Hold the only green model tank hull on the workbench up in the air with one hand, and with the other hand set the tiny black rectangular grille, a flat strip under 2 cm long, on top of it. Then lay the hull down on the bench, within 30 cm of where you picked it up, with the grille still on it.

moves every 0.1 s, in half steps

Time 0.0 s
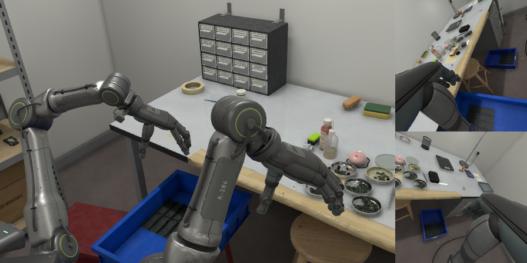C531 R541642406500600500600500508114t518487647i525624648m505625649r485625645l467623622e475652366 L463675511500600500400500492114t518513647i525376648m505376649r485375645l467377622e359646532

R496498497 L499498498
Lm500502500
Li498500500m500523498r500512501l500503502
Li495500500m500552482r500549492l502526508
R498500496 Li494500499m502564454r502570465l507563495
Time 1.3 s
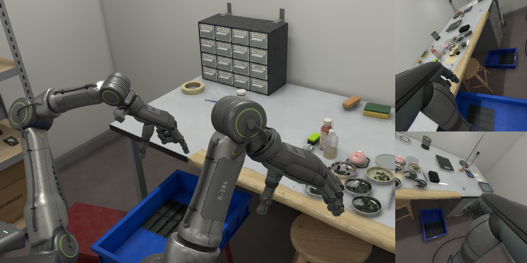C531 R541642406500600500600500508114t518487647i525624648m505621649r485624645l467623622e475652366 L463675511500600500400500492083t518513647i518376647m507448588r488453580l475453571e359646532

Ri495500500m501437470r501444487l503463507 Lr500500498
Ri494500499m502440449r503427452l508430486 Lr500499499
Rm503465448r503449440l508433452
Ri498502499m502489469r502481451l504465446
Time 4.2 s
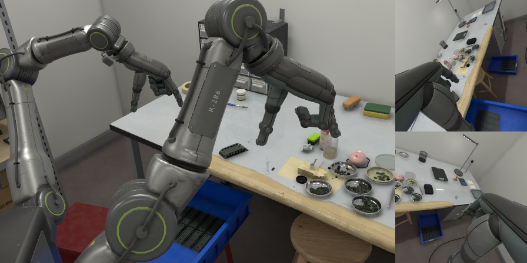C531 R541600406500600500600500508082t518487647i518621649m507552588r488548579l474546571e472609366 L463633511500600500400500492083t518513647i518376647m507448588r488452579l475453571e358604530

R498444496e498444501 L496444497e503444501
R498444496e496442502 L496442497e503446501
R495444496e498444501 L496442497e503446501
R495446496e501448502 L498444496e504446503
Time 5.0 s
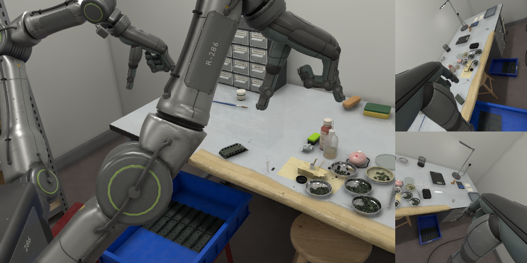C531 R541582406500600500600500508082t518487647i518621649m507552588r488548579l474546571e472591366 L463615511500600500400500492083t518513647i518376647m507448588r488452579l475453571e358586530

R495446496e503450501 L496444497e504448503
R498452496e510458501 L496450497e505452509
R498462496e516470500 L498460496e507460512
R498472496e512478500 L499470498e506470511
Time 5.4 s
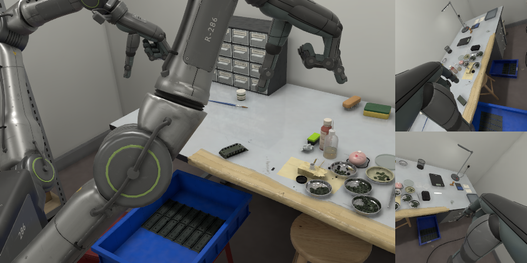C531 R541574406500600500600500508082t518487647i518621649m507552588r488548579l474546571e474584366 L463607511500600500400500492083t518513647i518376647m507448588r488452579l475453571e358578531

R496484497
hold
hold
hold
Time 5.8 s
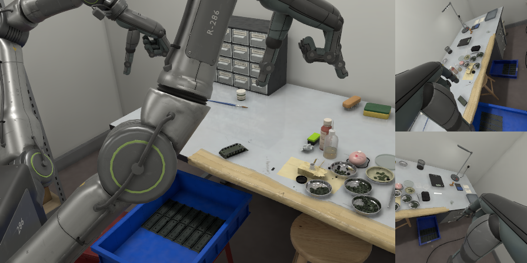C531 R541573406500600500600500508082t518487647i518621649m507552588r488548579l474546571e475582366 L463605511500600500400500492083t518513647i518376647m507448588r488452579l475453571e359576532

R495496496
hold
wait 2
L499500503500502500500
L502502508500504500500
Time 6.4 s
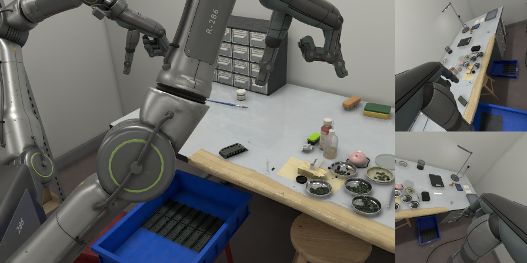C531 R541572406500600500600500508082t518487647i518621649m507552588r488548579l474546571e475582366 L463605511500600500400500492083t518513647i518376647m507448588r488452579l475453571e359576532

L505506513502506499500
L508508518502508499500
L511512524502510499500
L512516530502512499500
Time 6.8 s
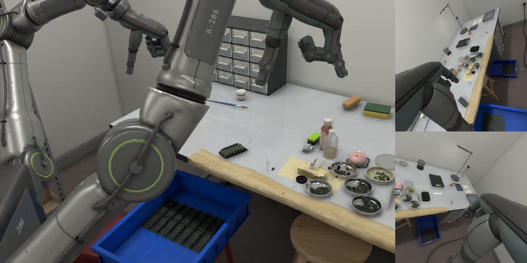C531 R541572406500600500600500508082t518487647i518621649m507552588r488548579l474546571e475582366 L465607515500600500400500497083t518513647i518376647m507448588r488452579l475453571e361580536

L515520535502514499500
L519526538502514499500
L522530540502516499500
L524536544502516499500
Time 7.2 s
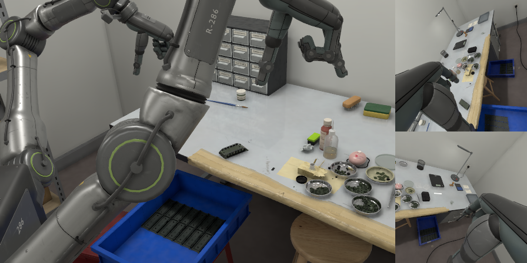C531 R541572406500600500600500508082t518487647i518621649m507552588r488548579l474546571e475582366 L468611521501600501400500505083t518513647i518376647m507448588r488452579l475453571e366588543

L527540545502518499500
L529546548502520499500
L531552547503520501500
L534558545503520501500e547578540
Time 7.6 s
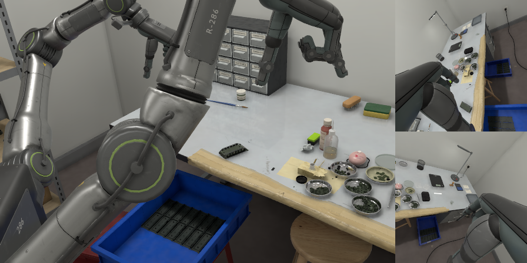C531 R541572406500600500600500508082t518487647i518621649m507552588r488548579l474546571e475582366 L474618529501600501401501516083t518513647i518376647m507448588r488452579l475453571e373600552

L535564542503520501500e551584538
L536568540502520499500e557594542
L537574539502520499500e555594534
L535576535500520500500e558596530
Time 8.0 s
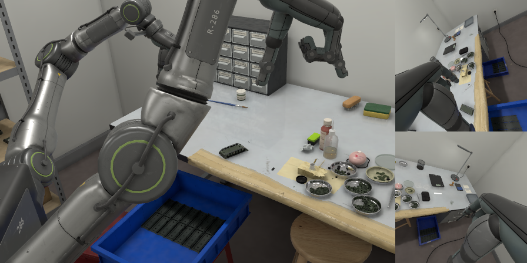C531 R541572406500600500600500508082t518487647i518621649m507552588r488548579l474546571e475582365 L480630537501600501404501527083t518513647i518376647m507448588r488452579l475453571e381613558

L537578530500522500500e560598526
L537578525500520500500
L538578520500520500500
L535578515501518502500
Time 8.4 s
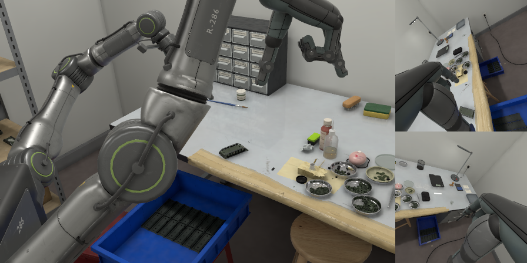C531 R541572406500600500600500508082t518487647i518621649m507552588r488548579l474546571e475582365 L486641541501600501407501537083t518513647i518376647m507448588r488452579l475453571e390628561

L534576511500518500500
L531572506500518500500
L529568502500516500500
L527562499500514500500
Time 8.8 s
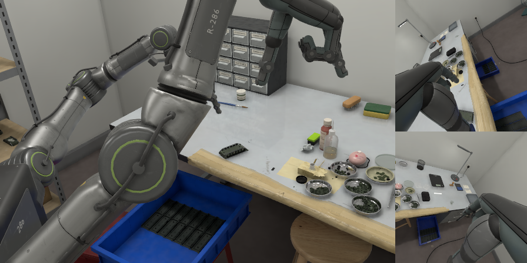C531 R541572406500600500600500508082t518487647i518621649m507552588r488548579l474546571e475582365 L493656544501600500412501548083t518513647i518376647m507448588r488452579l475453571e397641562

L524556498501514502500
L520548496500512500500
L516540496500510500500
L511532496500508500500
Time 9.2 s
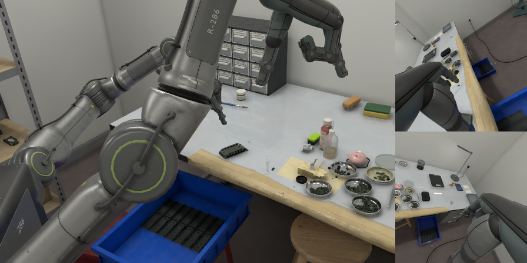C531 R541572406500600500600500508082t518487647i518621649m507552588r488548579l474546571e475582365 L497665543500600500416500554083t518513647i518376647m507448588r488452579l475453571e403650562

L509524495
L504514495
L503506496502502499500
hold
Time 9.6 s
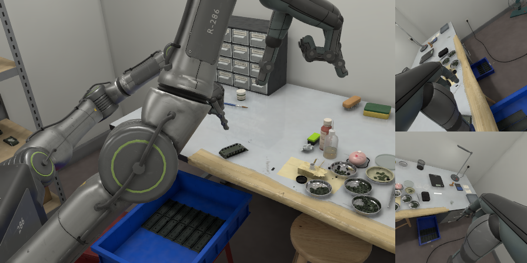C531 R541572406500600500600500508082t518487647i518621649m507552588r488548579l474546571e475582365 L498668543500600500417500556083t518513647i518376647m507448588r488452579l475453571e405653561

hold
L496496497500500500500
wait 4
L496496497
L495494496
hold
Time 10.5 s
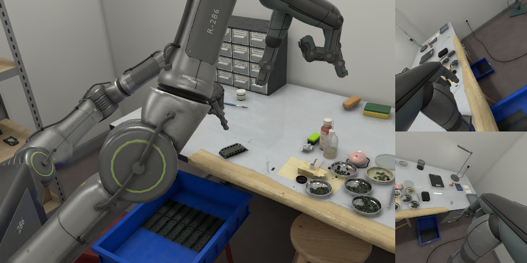C531 R541572406500600500600500508082t518487647i518621649m507552588r488548579l474546571e475582365 L498668543500600500417500556083t518513647i518376647m507448588r488452579l475453571e405653561

hold
hold
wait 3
L507504505500504500500t500497501i500509502
L517510514500508500500t500494501i500513502
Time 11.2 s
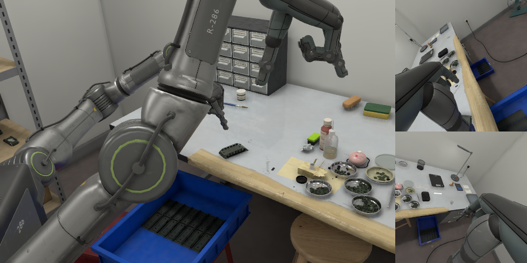C531 R541572406500600500600500508082t518487647i518621649m507552588r488548579l474546571e475582365 L498668543500600500418500557082t518512647i518378648m507448588r488452579l475453571e405653561

L531520527500512500500t500491501i500515501
L537526534500516500500t500490500i500512500
L545532541502520499500t500489500i500510500
L550538545502522499500t500489500i500510494
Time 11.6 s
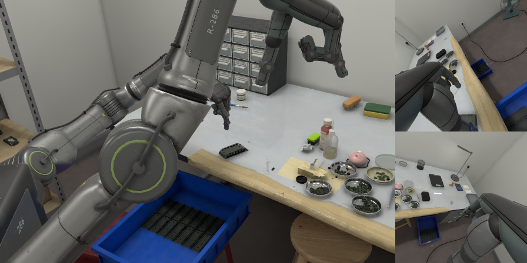C531 R541572406500600500600500508082t518487647i518621649m507552588r488548579l474546571e475582365 L504672549500600499423500563060t518500648i518396649m507448588r488452579l475453571e415659558

L553542546502524499500t500489500i500511488
L553546546503524501500t500490497i500505493
L552550544503524501500t500490490i500503493
L548556542503524501500t501493493i500502498r500500499
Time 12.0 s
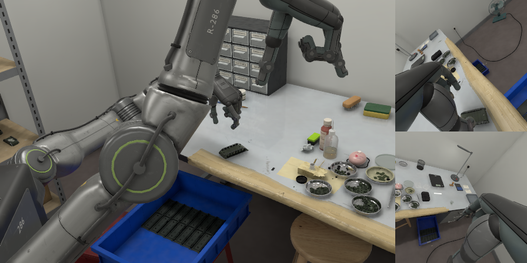C531 R541572406500600500600500508082t518487647i518621649m507552588r488548579l474546571e475582365 L513680557500600499432501573041t519486645i518406639m507448588r488452579l475453571e430663552

L543562536502524499500t500496503i501507496m500500498r500500497l500500498
L537566530502524499500t500502502i500500498m501500500r500500499l500501500
L525568520503522501500t499498492m500500501
L516568512504520500500t500495494i500501500m500501500l501500500
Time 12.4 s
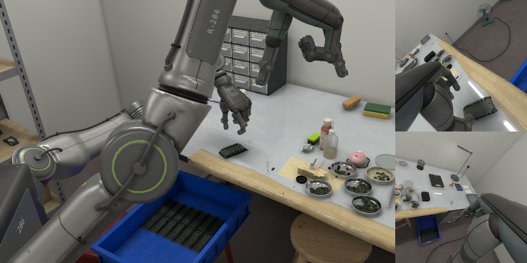C531 R541572406500600500600500508082t518487647i518621649m507552588r488548579l474546571e475582365 L520691563500600498443501582037t519483642i518409635m508448588r488452578l475454571e443662544

L506558506504518500500t499501497i500499500m500500501r500500501l500499500
L501546502504514498500t499501498
L497528499502508499500t499501496
hold
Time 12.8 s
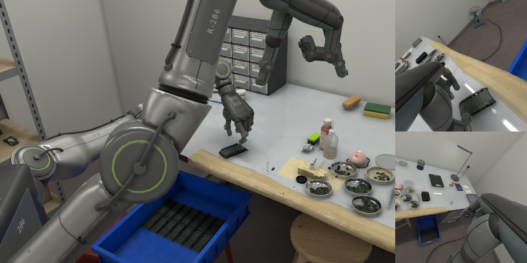C531 R541572406500600500600500508082t518487647i518621649m507552588r488548579l474546571e475582365 L521700564500600500450500587036t518482636i518408636m508448589r488452579l474453571e447663542

Lt500500498
hold
hold
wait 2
L497518495500502500500
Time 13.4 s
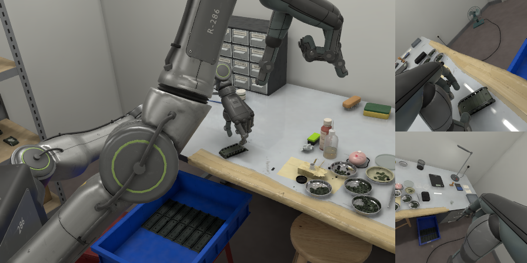C531 R541572406500600500600500508082t518487647i518621649m507552588r488548579l474546571e475582365 L521701564500600500450500587035t518481635i518408636m508448589r488452579l474453571e447663541

L496538493502504499500
L496550493
L497544495
L498526496500500500500
